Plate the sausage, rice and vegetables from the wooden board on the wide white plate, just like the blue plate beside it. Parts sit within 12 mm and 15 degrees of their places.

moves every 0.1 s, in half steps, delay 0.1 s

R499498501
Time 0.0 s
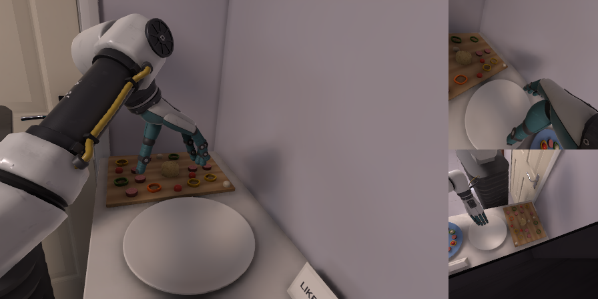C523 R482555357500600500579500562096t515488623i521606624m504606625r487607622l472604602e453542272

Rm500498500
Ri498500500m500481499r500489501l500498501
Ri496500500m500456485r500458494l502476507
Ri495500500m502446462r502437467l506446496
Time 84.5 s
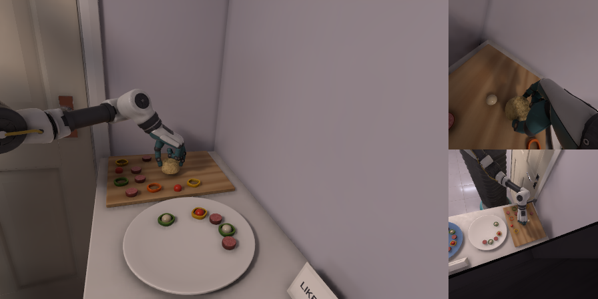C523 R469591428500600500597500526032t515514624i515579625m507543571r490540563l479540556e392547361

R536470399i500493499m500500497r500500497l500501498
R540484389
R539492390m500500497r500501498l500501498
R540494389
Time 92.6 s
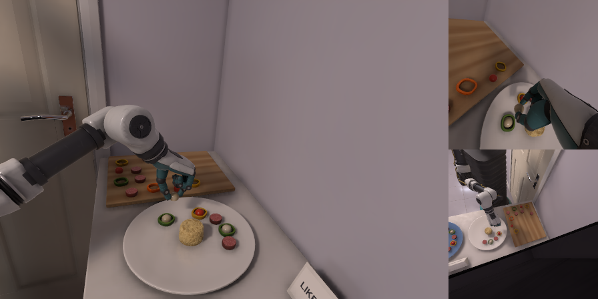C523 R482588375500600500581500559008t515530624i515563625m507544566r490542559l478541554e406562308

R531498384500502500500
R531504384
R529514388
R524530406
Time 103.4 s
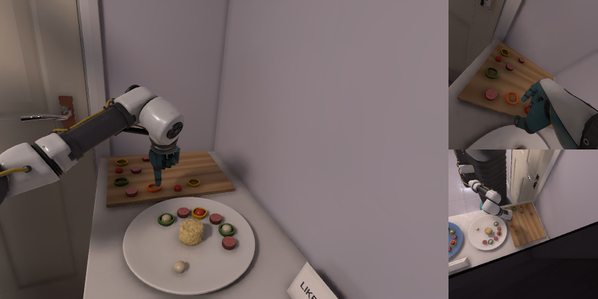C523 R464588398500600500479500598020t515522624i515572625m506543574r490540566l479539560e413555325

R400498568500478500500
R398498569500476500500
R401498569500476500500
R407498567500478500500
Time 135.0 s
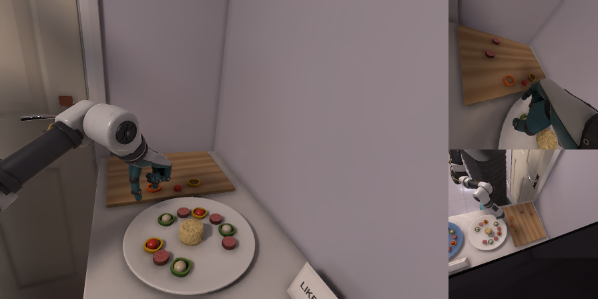C523 R463588382500600500540500592029t515517624i515577626m506543574r490541565l478539559e403564304

R441496614500472500500
R441496614500472500500
R443498613500472500500
R443500610500472500500
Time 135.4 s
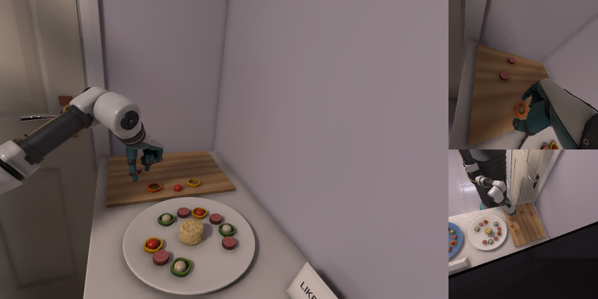C523 R452588404500600500522500598029t515517624i515577626m506543574r490541565l478539559e394564329

R448502600501474499500
R457506581501480499500
R470510554501486499500
R483512529500492500500
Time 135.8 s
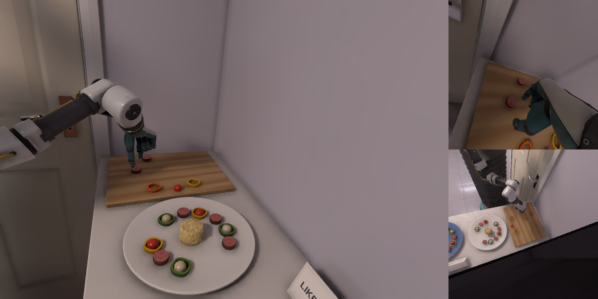C523 R442589424500600500505500600029t515517624i515577626m506543574r490541566l478539559e388559347

R492508512500494500500
R496506504
R497504503
hold
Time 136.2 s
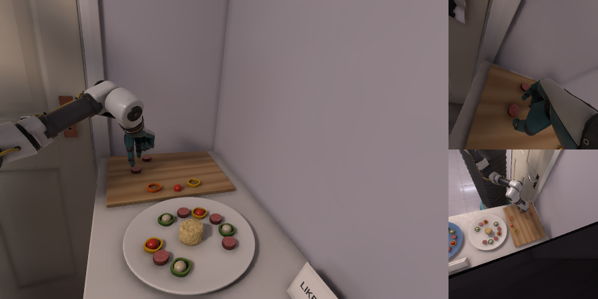C523 R440591428500600499500501600029t515517624i515577626m506543574r490541566l478539559e388558350

hold
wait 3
R496496498
hold
R496496498
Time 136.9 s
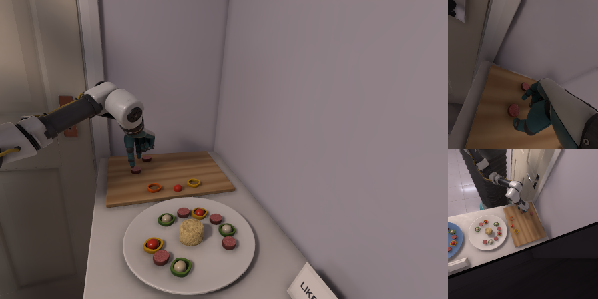C523 R440591428500600500500500600029t515517624i515577626m506543574r490541566l478539559e388558350

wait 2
R497512500
R497526500t500502500i500499500
R497538500t500506499i500494499m500500499r500500499l500500499
R499534499t500505500i500495500m500500501r500500501l501500500
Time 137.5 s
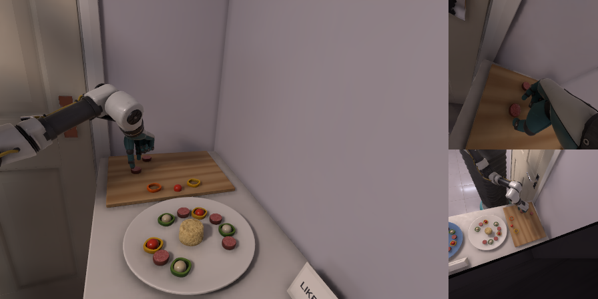C523 R440594428500600500500500600028t515517624i515577626m506543574r490541566l478539559e387558349

R497524500t500504500i500495500m500500501
R497510500t500503500i500496500
R497500500t500503500i500495500
Rt500503500i500495500
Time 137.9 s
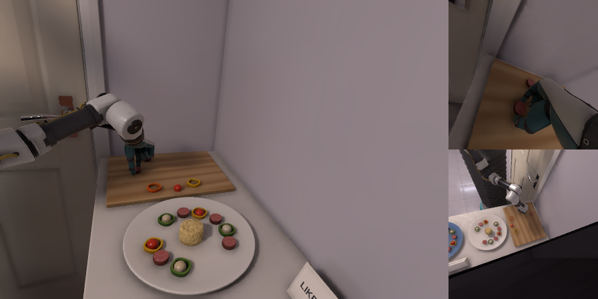C523 R440599428500600500500500600019t515523624i515571625m506543574r490541566l479539559e387559348

Rt500503500i500495500
Rt500501500i500497499
Rt500505499i500495498m500500497r500500497l500500498
R497492500
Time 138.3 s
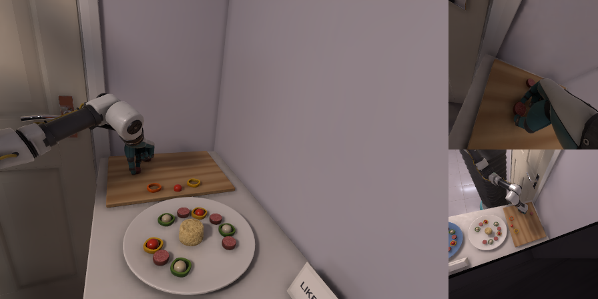C523 R440599428500600500500500600016t515524624i515568626m506543575r490541566l479539559e387559348

R497482500t500506499i500495499m500500497r500500497l500500497
R503464492501502499500m500500497r500500497
R514442474500506500500m500500497r500500497l500500498
R533438449500512500500m500500497r500500497l500501498
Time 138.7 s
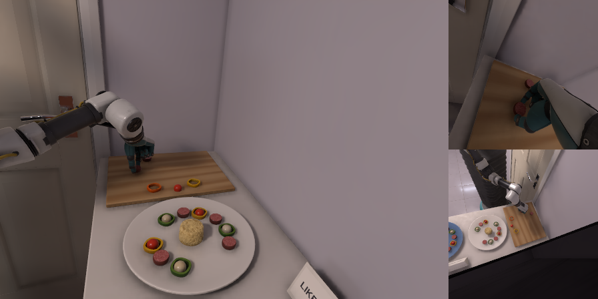C523 R440597427500600500500500600015t515525624i515567625m507544571r490540562l479539556e387559348

R551448428500514500500
R562472413500514500500m500501498r500501498l500501499
R566486406500516500500
R566494403500516500500
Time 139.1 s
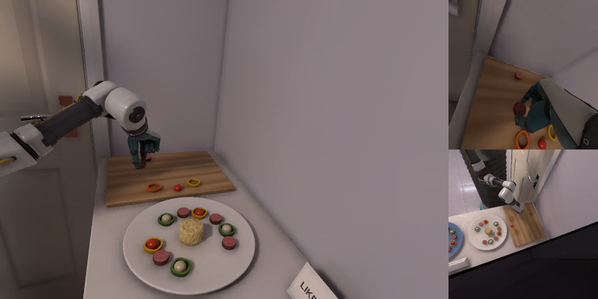C523 R449588415500600500509500600015t515525624i515567625m507544567r490541560l478540554e394561339

R566496403500516500500
R568496405499514501500
R568496405499516501500
R568496405500516500500
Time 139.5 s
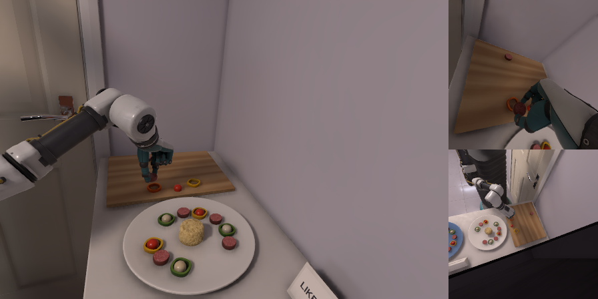C523 R462587397500600500519500598016t515525624i515567625m507545567r490541559l478540554e404562321

R566498403500516500500
R568496405500514500500
R568496405499516499500
R568496405500516497500
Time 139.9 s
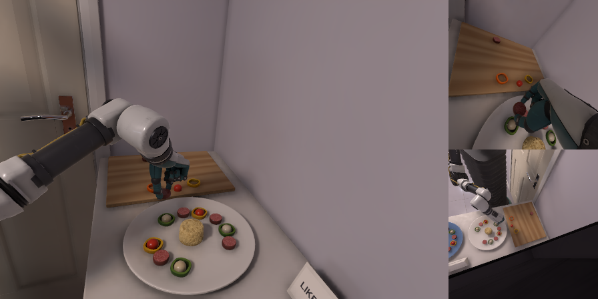C523 R476587379499600500529500596016t515525624i515567625m507545567r490541559l478540554e414556302

R568498405500516500500
R566496406500514500500
R568498405500516500500
R565506407500516500500
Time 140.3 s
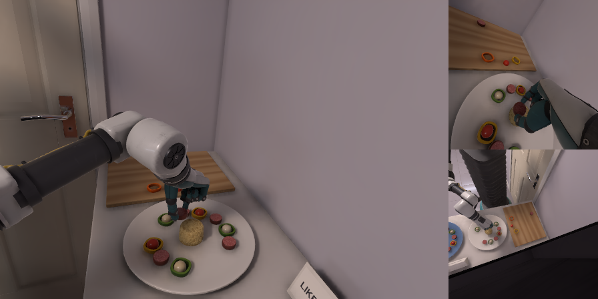C523 R489587360500600500539500592016t515525624i515567625m507545567r490541559l478540554e422546285

R565518410500516500500
R551532428499514499500
R534548451499510499500
R513550478
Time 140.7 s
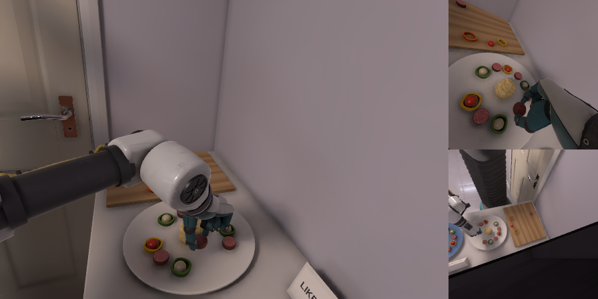C523 R502591343500600500548500588016t515525624i515567625m507545567r490541559l478540554e426537276

R502542493
R497526500
R499514501
R499506501t500503500i501497500
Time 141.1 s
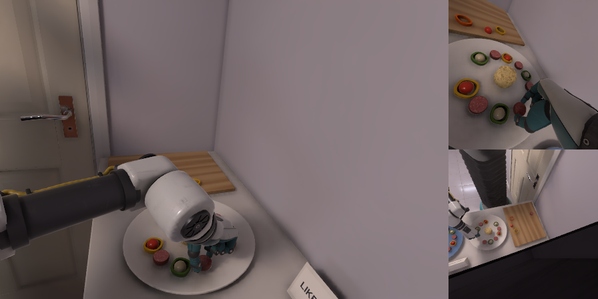C523 R504600340500600500549500587016t515525624i515567625m507545567r490541559l478540554e424541279

R499504501t500499500i500499500
Rt500498500i500502500
Rt500496500i500504500
R497496500500502500500t500496500i500505500
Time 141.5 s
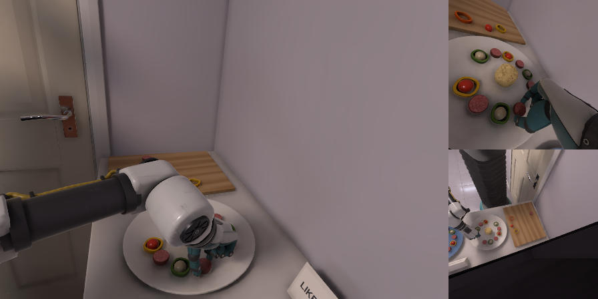C523 R504601340500600500550500587018t515523624i515568625m507545567r490541559l478540554e424542280

Rt500497500i500504500m500500502r500500502l500500501
Rm500499505r500498503l500500502
R497494500m500499505r500498503l500500503
R497486500i500501500m500499504r500499503l500500502
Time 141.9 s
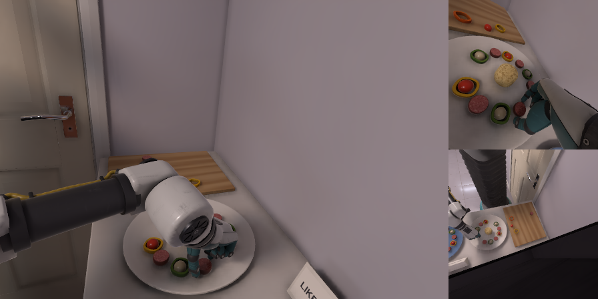C523 R504601340500600500550500586024t515520624i515573625m507544569r490541561l478540555e424542280

R496474504m499500503l500500502
R489450518500496500500r500500502
R478432536500492500500t500496500i500504500r500501503l501499502
R462434563500490500500
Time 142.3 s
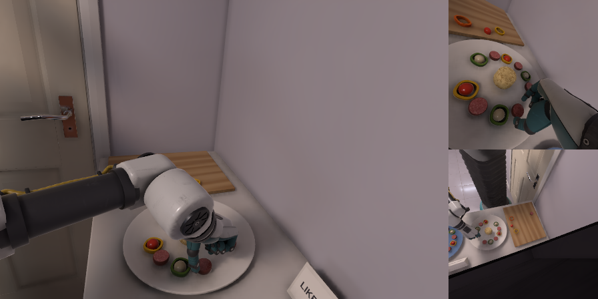C523 R503597341500600500550500587024t515520624i515574625m506543574r490539564l478540558e424540278

R448454586500490500500
R440476604500490500500
R437488610500488500500
R436496611500488500500
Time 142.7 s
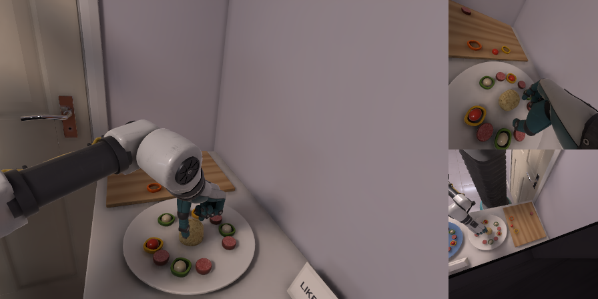C523 R495588355500600500544500590030t515516624i515578625m506544574r490540566l479539559e424544283

R437496610500488500500
R439496608500488500500
R439496608500488500500
R439498608500488500500
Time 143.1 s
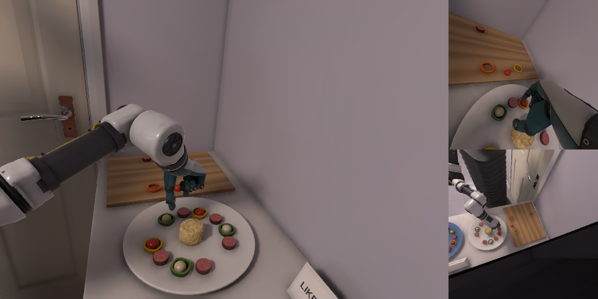C523 R484588376500600500537500593030t515516624i515578625m506544574r490540566l479539559e417554302

R437498607500488500500
R437496607500488500500
R437496607501488499500
R437496607501488499500
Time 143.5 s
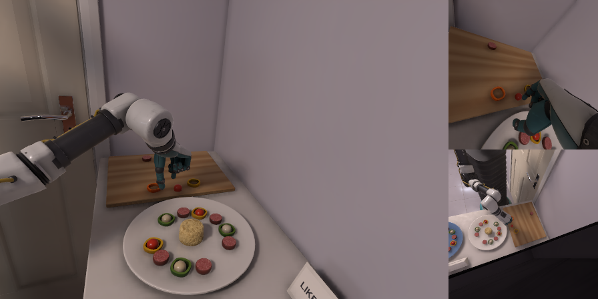C523 R472588397500600500529500596030t515516624i515578625m506544574r490540566l479539559e409559324

R437498607500488500500
R436496608500488500500
R437496607500488500500
R436496605501488499500
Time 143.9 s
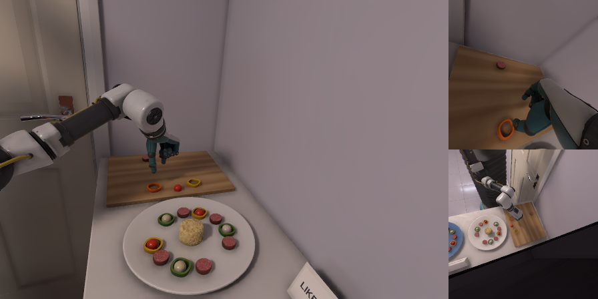C523 R461588418500600500521500598030t515516624i515578625m506544574r490540566l479539559e400556343

R439496606501490499500
R439498603500490500500
R444500596500490500500
R455506575501492499500
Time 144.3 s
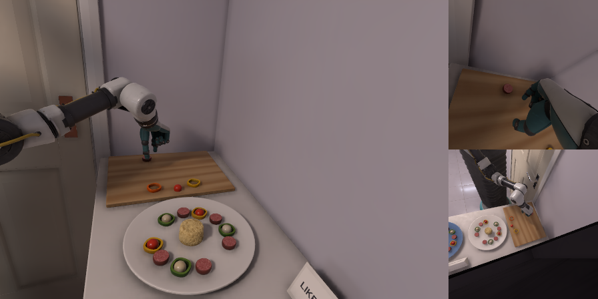C523 R449588438499600500514500599030t515516624i515578625m506544574r490540566l479539559e393549358

R467510553501494499500
R481510527
R489508512
R494508503500498500500
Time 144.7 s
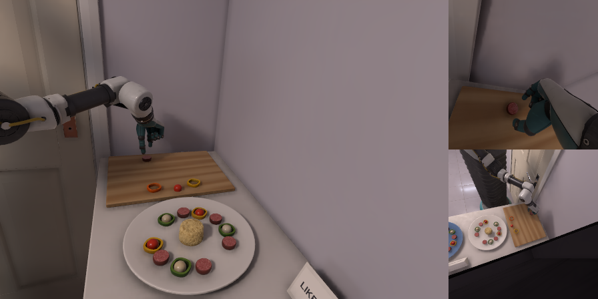C523 R443590450500600500510500600030t515516624i515578625m506544574r490540566l479539559e391543366

R497504503
R497500503
hold
hold
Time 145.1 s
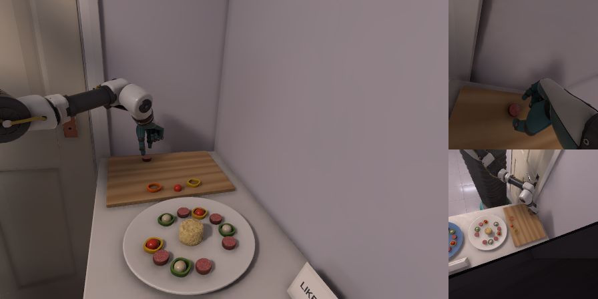C523 R442592451500600500509500600030t515516624i515578625m506544574r490540566l479539559e392542366

hold
R497510500
R497526500t500502500
R497536500t501506500i501495500m500500499r500500499
R499534499i500495500m501500500r499500500
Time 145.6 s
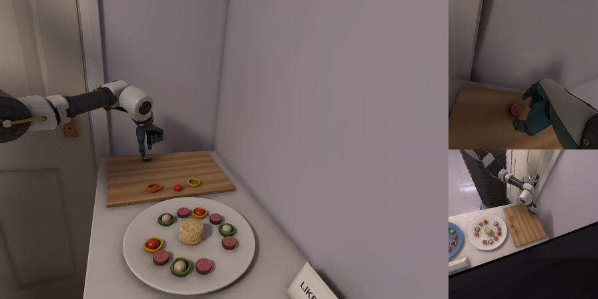C523 R442594451500600500509500600029t515516624i515578625m506544574r490540566l479539559e392542366

R499524499t500505500i500495500m500500501
R499512499t500504500i500495500m500500501
Rt500504500i500495500
Rt500504500i500495500r501500500
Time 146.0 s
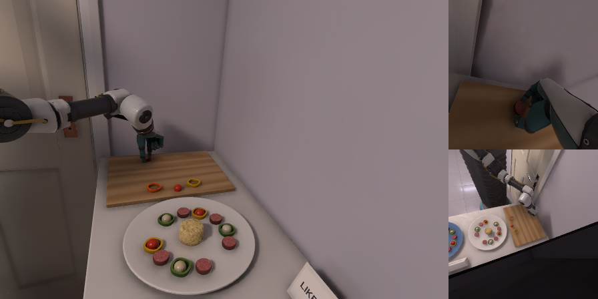C523 R442599451500600500509500600020t515523624i515572625m506543574r489540566l479539559e392542366

Rt500504500i500495500
Rt500502499i500497499
Rt500505499i500494499m500500497r500500498l500500498
R497492500r500500497
R499480499t500506499m500500497l501500497
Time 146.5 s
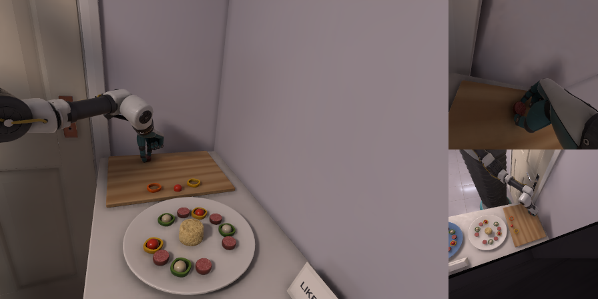C523 R442599451500600500509500600016t515525624i515568626m506543573r490540565l479539558e392542366

R501462489500506500500t501507499i501494499m500500497r500500497
R507444472500516500500m500500497r500500497l500500498
R516440446500528500500t500507499m500500497l500500498
R526452418500534500500
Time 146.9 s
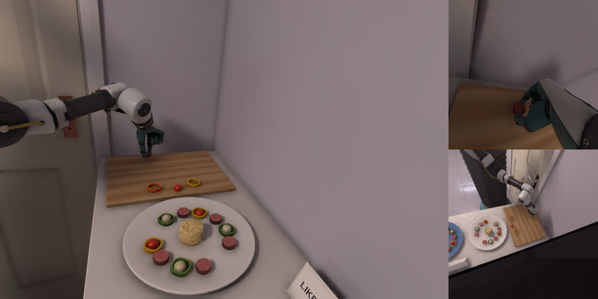C523 R444592448500600500515500599015t515526624i515568626m506544569r491540561l479540555e391545364

R533470396500538500500t500506499i500493498m500501498r499501498l500501499
R539484385500540500500
R539494382499540499500
R539498382497542500500
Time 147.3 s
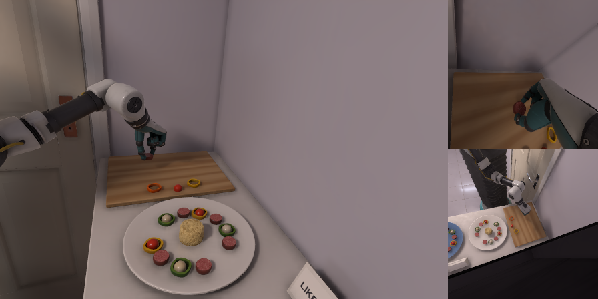C523 R450587428500600501539499592015t515526625i515567625m506545566r490541559l478540554e388555353

R538498383499540501500
R541496383500540500500
R539498382499540499500
R539496382499542499500
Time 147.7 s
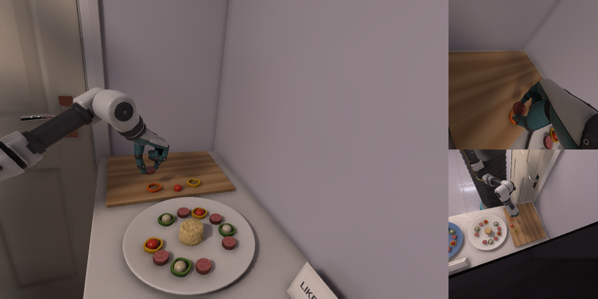C523 R458587405500600501562500578015t515526625i515567625m506545566r490541559l478541554e388564337

R539498382499542501500
R539496382500542500500
R539502382500540500500
R538510383499540499500
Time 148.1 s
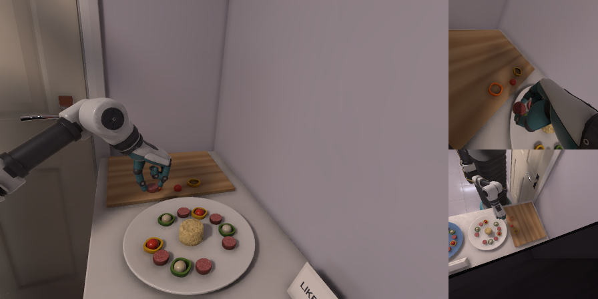C523 R466587383500600501582500558015t515526625i515567625m506545566r490541559l478541554e393567319

R534526400497538500500
R524544425499534501500
R514552455500524500500
R504548480
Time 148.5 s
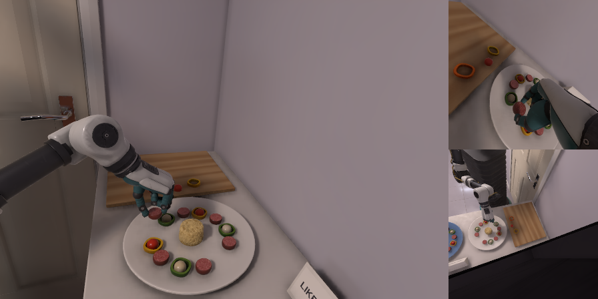C523 R472594365499600500593500537015t515526625i515567625m506545566r490541559l478541554e396566301

R500534497
R499522501
R499512501t500503499i501497499
R499506501t499500500i500499500
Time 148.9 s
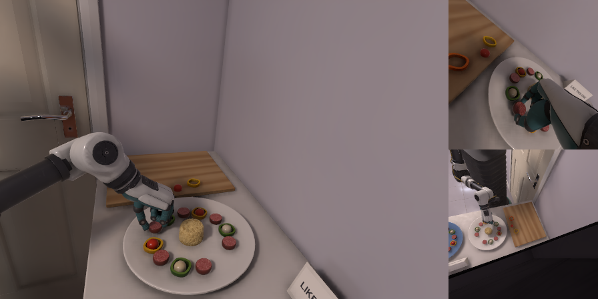C523 R473600363500600500594500534015t515526625i515567625m506545566r490541559l478541554e394567299

R499502501t500498500i500502500
Rt500496500i499504500
Rt501494500i500506500m500500502r500500502l500500501
Rm500498504r500499503l501499503
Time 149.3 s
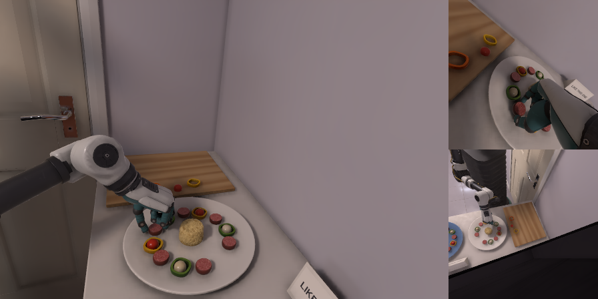C523 R473601363500600500594500534020t515522625i514571625m506545566r490541559l478541554e394567299

Rt500498500m500499505r500498503l501499504
Rm500500505r500499503l501499503
Rl500500502
Rm500500502r500500502l500500502
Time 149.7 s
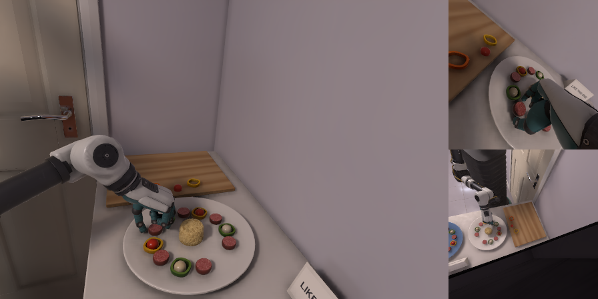C523 R473601363500600500594500534025t515519625i515575625m506543572r490539564l479539558e394567299

R498496504r500501502
Rm500500501
hold
hold
R497488500
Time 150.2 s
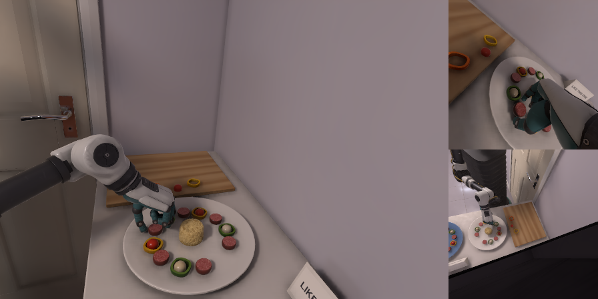C523 R473601364500600500594500534025t515519625i515575625m506543574r490540566l479539560e394567299

R497474503
R493448519500496500500
R488430540500494500500t500495500i500505500
R477434574500490500500t500493500i500506500
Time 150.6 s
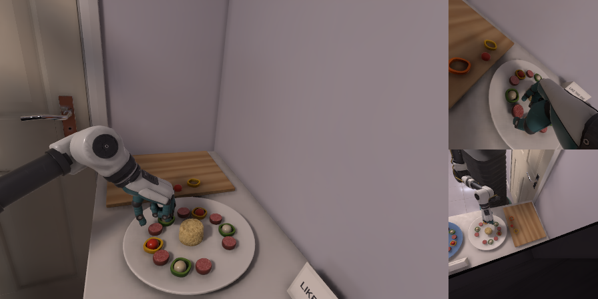C523 R473595366500600500593500536025t515519625i515575625m506543574r490540566l479539560e395567300

R469454597500488500500i500505500
R465476614500486500500
R464490618500488500500t500499500
R465500614500488500500
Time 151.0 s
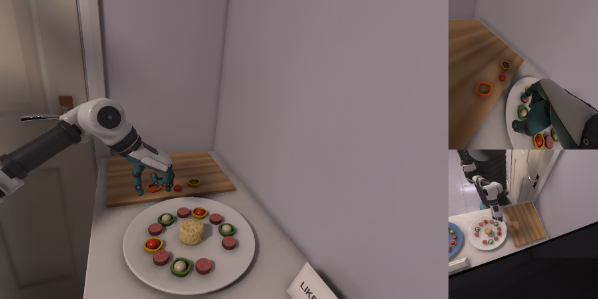C523 R467588384500600500590500543034t515513625i515581625m506544574r490540566l479539560e392568319

R468504606500488500500
R476510581499490499500
R483514553500494500500
R489514526
